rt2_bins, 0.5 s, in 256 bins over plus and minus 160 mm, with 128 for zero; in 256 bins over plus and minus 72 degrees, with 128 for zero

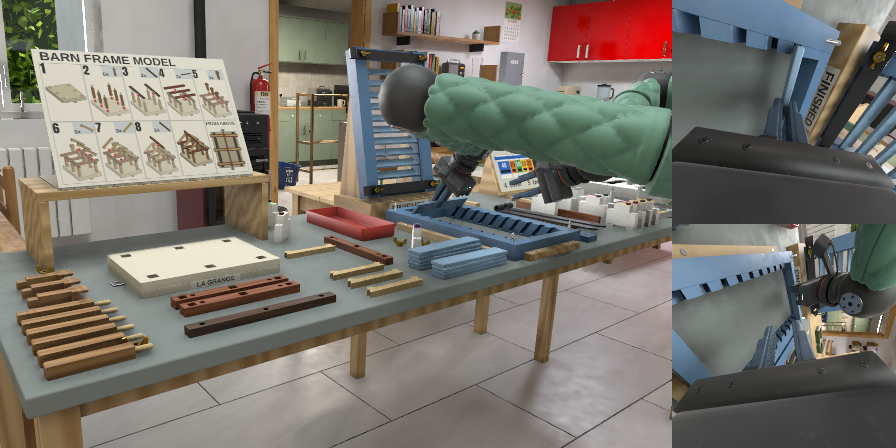R 648 34 142, 91 1 -42, 42 1 91, 24. L 898 40 69, 57 1 -82, 82 1 57, 7. Base. Camera -177 1186 364, 78 -58 -23, -59 -81 3

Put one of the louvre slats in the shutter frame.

0 128 128 128 128 128 128 200 145 128 104 128 128 128 255 128 128 128
